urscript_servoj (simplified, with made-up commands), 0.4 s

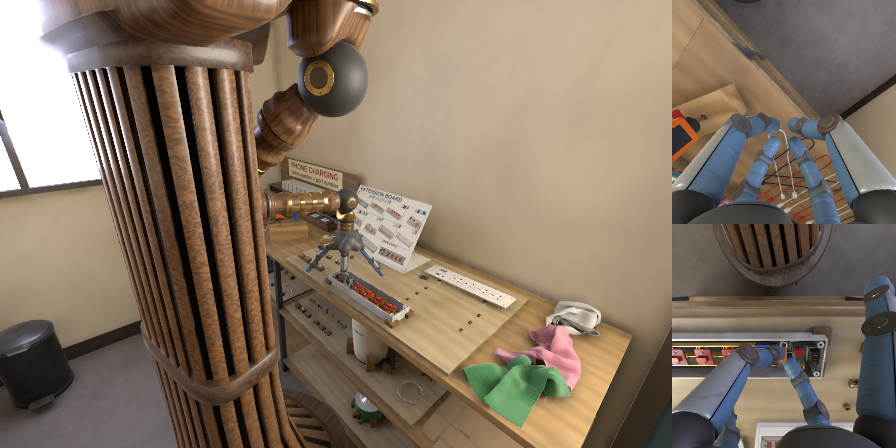R joints 74 -54 -60 117 -45 -85 -57, 403 -26 78, -1 0 -100, 84 55 -1, 5, tips 0 -12 179, 135 0 167, 0 13 179, -137 0 165. L joints 89 79 -117 94 76 -64 1, 494 653 130, 0 0 -100, -98 18 0, 24, tips 0 22 179, 21 0 179, 0 -21 179, -22 0 179. Torso joints 510. Camera -393 -626 677, 72 58 -37, 63 -78 0
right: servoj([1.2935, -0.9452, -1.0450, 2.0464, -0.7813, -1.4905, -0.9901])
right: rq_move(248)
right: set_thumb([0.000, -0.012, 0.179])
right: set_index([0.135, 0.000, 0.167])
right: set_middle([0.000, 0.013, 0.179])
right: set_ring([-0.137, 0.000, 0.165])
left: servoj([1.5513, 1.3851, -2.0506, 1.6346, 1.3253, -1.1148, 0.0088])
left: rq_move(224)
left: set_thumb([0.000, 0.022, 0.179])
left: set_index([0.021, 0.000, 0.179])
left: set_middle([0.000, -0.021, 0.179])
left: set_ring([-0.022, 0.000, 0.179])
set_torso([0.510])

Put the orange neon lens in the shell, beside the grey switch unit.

right: servoj([1.2981, -0.9309, -1.0357, 2.0131, -0.7748, -1.4767, -0.9777])
right: rq_move(255)
right: set_thumb([0.000, -0.008, 0.177])
right: set_index([0.134, 0.000, 0.167])
right: set_middle([0.000, 0.008, 0.176])
right: set_ring([-0.138, 0.000, 0.164])
left: set_index([0.021, 0.000, 0.178])
left: set_middle([0.000, -0.022, 0.179])
